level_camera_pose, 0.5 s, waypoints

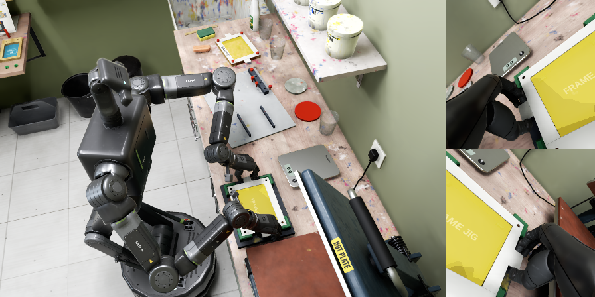R 94 1341 644, 5 99 -9, 97 -3 25, 28, tips 15 25 124, 21 67 125, 5 67 125, -12 63 122, -28 64 109. L 32 1339 887, 3 100 2, -97 4 -24, 27, tips 15 -25 125, 24 -68 125, 6 -68 125, -10 -43 56, -22 -42 50. Base. Camera 1383, -4 79 61, 100 5 0
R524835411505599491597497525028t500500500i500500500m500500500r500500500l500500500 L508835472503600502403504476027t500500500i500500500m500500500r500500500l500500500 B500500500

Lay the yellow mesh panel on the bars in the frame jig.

R524836411504599490597498525030t500499500i500501500m500501500r500502500l500502500 L508836472502600501403502475030t500501500i500499500m500499500r500500501
